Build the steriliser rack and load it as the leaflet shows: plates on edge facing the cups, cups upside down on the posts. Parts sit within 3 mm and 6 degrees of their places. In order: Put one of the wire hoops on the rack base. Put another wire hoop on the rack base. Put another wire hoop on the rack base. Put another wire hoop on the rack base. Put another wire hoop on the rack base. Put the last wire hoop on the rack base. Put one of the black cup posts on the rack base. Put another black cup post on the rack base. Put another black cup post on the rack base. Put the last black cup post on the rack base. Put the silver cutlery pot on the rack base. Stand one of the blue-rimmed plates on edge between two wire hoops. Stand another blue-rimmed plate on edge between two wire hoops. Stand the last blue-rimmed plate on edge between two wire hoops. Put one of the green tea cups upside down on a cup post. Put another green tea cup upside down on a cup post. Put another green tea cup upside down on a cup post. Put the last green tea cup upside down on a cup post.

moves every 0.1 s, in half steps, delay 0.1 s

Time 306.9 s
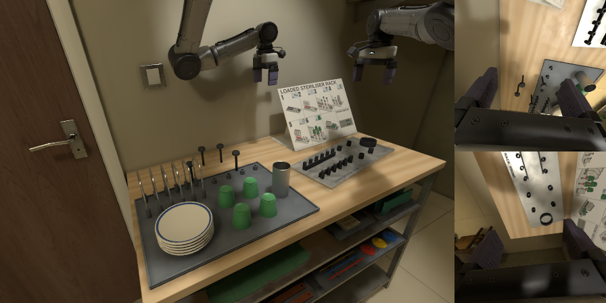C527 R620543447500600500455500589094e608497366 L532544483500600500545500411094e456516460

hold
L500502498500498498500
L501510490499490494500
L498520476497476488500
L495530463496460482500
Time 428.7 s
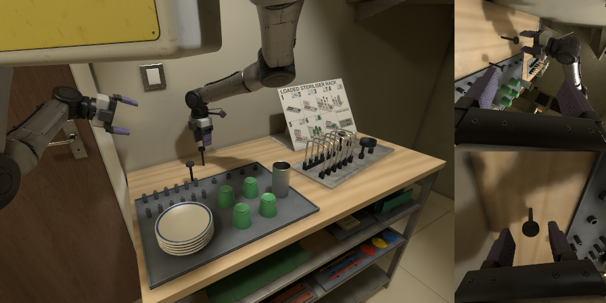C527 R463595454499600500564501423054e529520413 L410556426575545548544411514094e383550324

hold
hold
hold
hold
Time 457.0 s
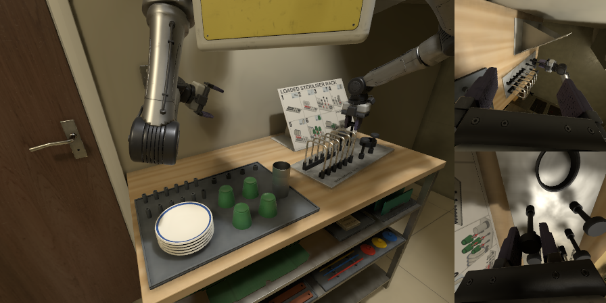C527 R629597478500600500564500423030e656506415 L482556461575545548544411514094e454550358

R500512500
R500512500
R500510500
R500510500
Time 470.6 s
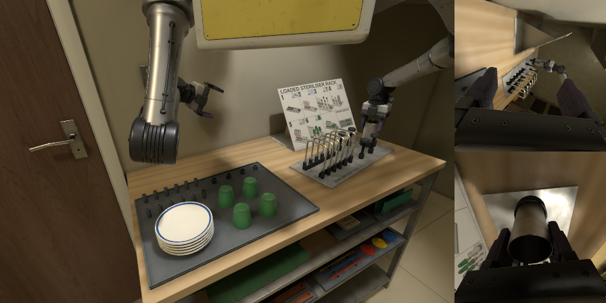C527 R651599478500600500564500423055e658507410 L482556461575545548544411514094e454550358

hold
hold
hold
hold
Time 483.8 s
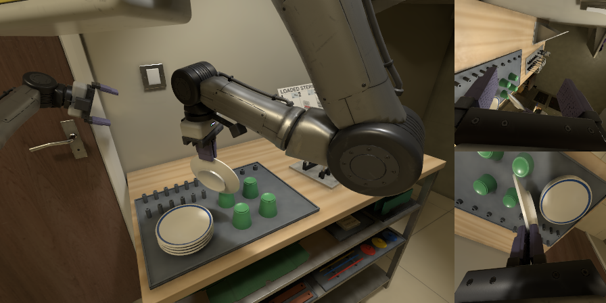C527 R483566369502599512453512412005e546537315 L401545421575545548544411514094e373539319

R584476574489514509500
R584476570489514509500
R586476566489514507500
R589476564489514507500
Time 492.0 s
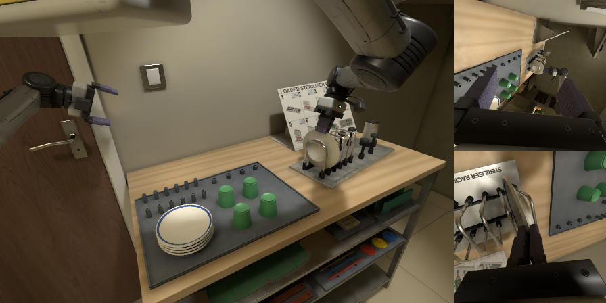C527 R574579426469593480423463448005e572513359 L401545421575545548544411514094e373539319

R504504502
R504504502
R502504502
R500506502
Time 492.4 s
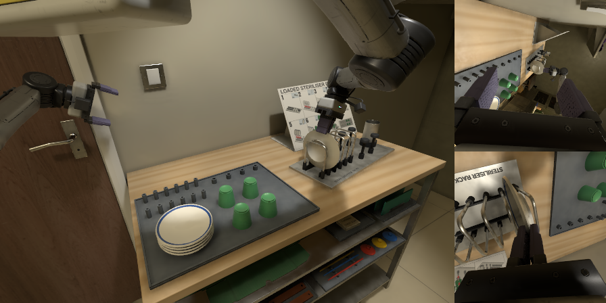C527 R575579426469593480423463448005e571513359 L401545421575545548544411514094e373539319

R500508500500500498500
R500510500
R500500500500500500500
hold
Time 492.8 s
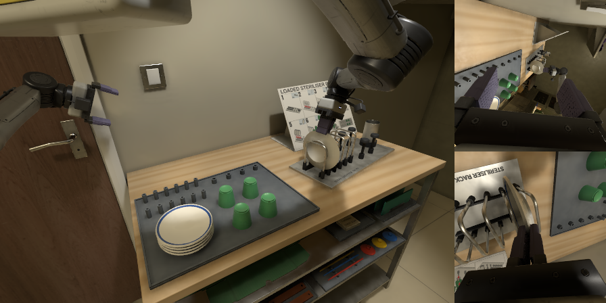C527 R575580427469593480423463448005e571514360 L402545421575545548544411514094e373539319

hold
hold
hold
hold
R498500500500500498513
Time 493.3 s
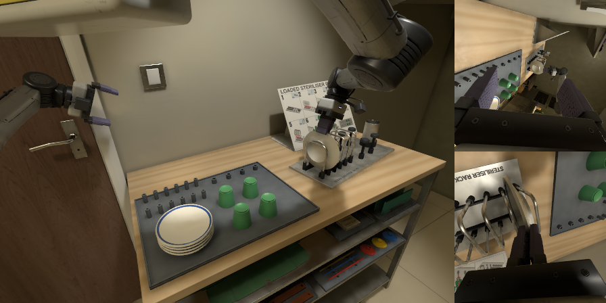C527 R575580427469593480423463448005e571514360 L401545421575545548544411514094e373539319

hold
R500500498
hold
hold
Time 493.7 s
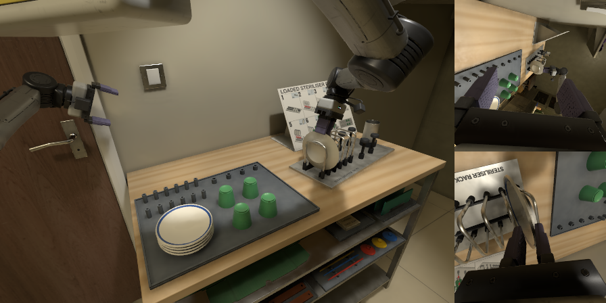C527 R575580426470593480423464448018e571514359 L401545421575545548544411514094e373539319

hold
R500476500
R496452498
R477444484504498496500
R453458468507496491500
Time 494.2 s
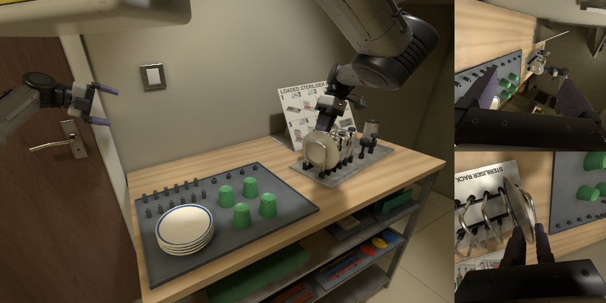C527 R574575426470593480423464448018e573512358 L401545421575545548544411514094e373539319

R426484447511496485500
R413508440514496483500
R407520435516496483500
R407522435516496483500
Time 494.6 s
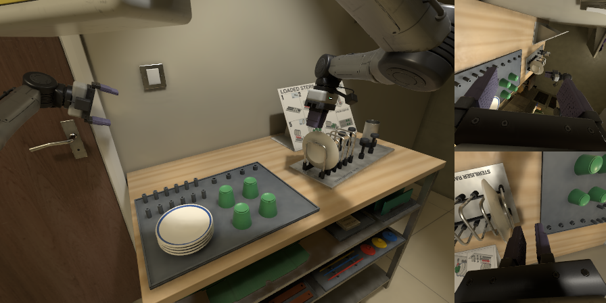C527 R562571417479597487421475444018e577511343 L401545421575545548544411514094e373539319

R409522436516494483500
R409522436516494483500
R407522437516494483500
R409522438516496483500
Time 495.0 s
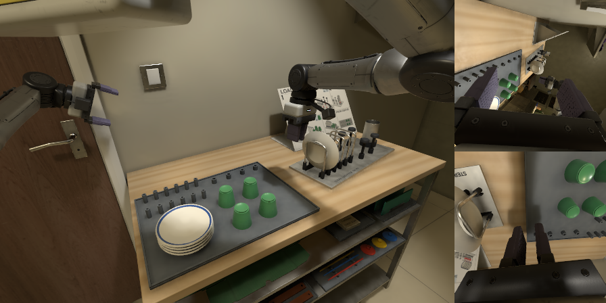C527 R543575404492600497421492439018e576513331 L401545421575545548544411514094e373539319

R409522438516496483500
R409520436516496483500
R407520435516494483500
R409520438516494481500
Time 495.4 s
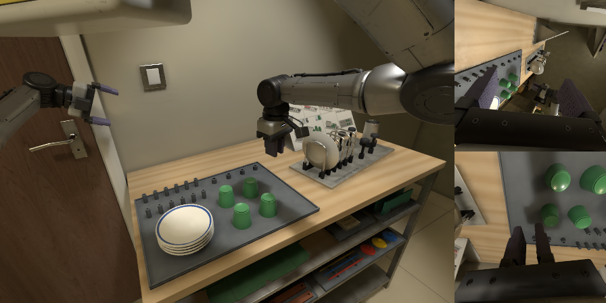C527 R525579391504600508423508437018e571519323 L401545421575545548544411514094e373539319

R409520438516496481500
R409520438516496481500
R409520438516494481500
R409520438516494481500
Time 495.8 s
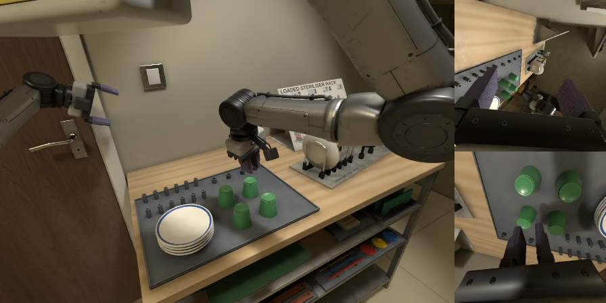C527 R506583378516597520427525436018e559528315 L401545421575545548544411514094e373539319

R409520438516496481500
R409518438516496481500
R407518437516494481500
R409518438516494481500
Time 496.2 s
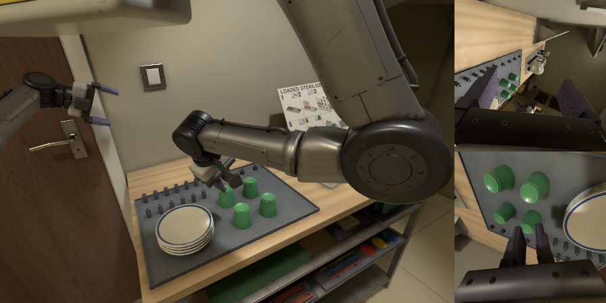C527 R487587365527591531434541437018e543537307 L401545421575545548544411514094e373539319

R409518438516496483500e418522474
R409518436516496483500
R407518437516494481500
R407518437516494481500
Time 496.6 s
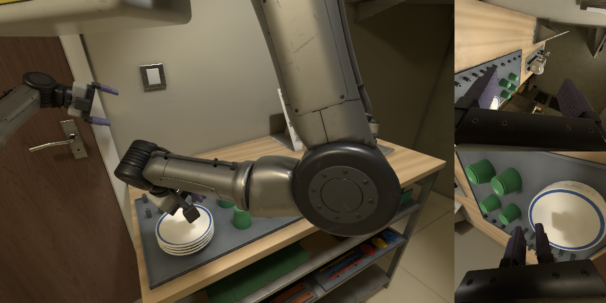C527 R469591352537583542442556441018e526541301 L401545421575545548544411514094e373539319

R411520438514496483500e399500461
R419526442513496485500e403496463
R444538459509496489500
R470546479505498494500
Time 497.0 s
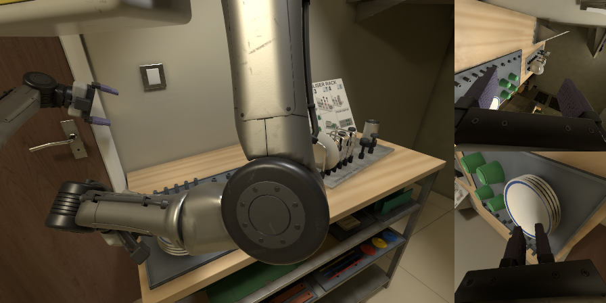C527 R450595339545573551452569445018e506542294 L401545421575545548544411514094e373539319

R492534495
R500514500
hold
hold
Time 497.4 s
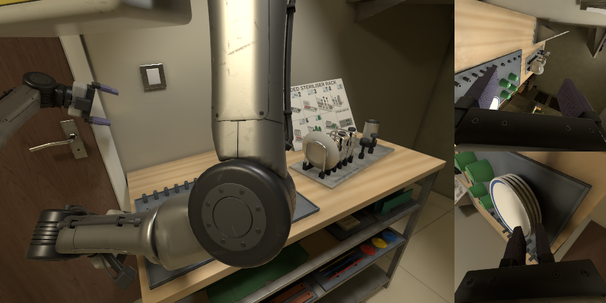C527 R446602336547570554454571447018e500543295 L401545421575545548544411514094e373539319

hold
hold
R507508509
R514516517
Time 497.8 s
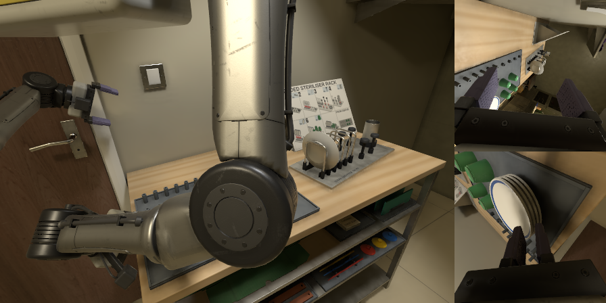C527 R447602337547571553454571446018e500543295 L401545421575545548544411514094e373539319

R518522524
R516522520500500502500
R513518515
R509514511
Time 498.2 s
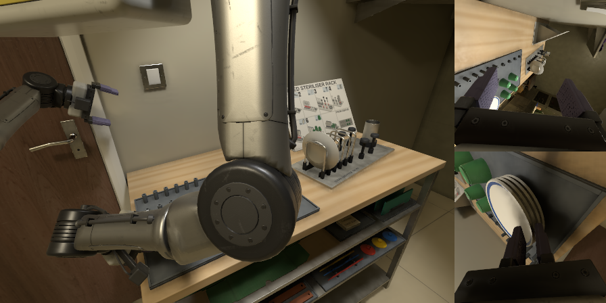C527 R450606341546571553454571446018e502544297 L401545421575545548544411514094e373539319

R507510509
R505510509
hold
hold
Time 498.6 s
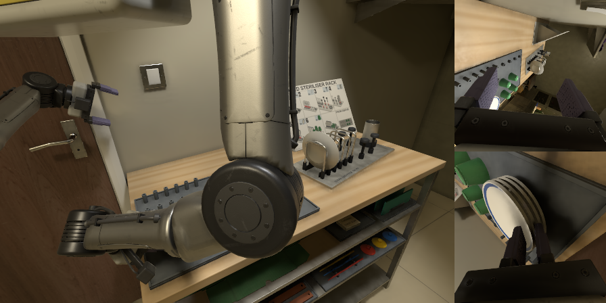C527 R451608343546571553454571446018e503544298 L401545421575545548544411514094e373539319

hold
R502500500500500500482
hold
hold
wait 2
